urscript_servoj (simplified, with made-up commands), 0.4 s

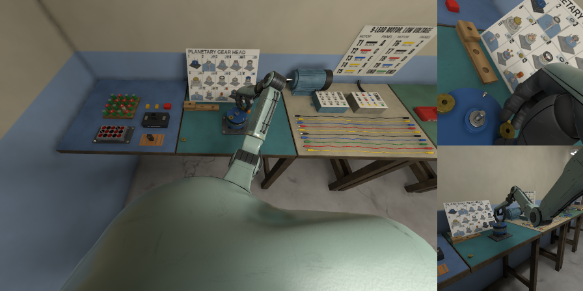R joints 42 38 80 30 -95 -48, 637 -355 1005, 0 0 -100, 97 25 0, 23, tips 20 35 149, 31 77 150, 8 77 150, -13 48 80. Torso joints 688. Base. Camera 93 -22 1652, 48 -17 -86, -33 -94 0
servoj([0.7397, 0.6675, 1.3967, 0.5276, -1.6587, -0.8333])
rq_move(204)
set_thumb([0.020, 0.035, 0.149])
set_index([0.031, 0.077, 0.150])
set_middle([0.008, 0.077, 0.150])
set_ring([-0.013, 0.048, 0.080])
set_torso([0.688])
set_base([0.000, 0.000, 0.0000])

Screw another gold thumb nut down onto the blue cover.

servoj([0.7417, 0.6702, 1.3887, 0.5283, -1.6549, -0.8372])
set_thumb([0.019, 0.035, 0.149])
set_base([0.000, 0.000, -0.0007])
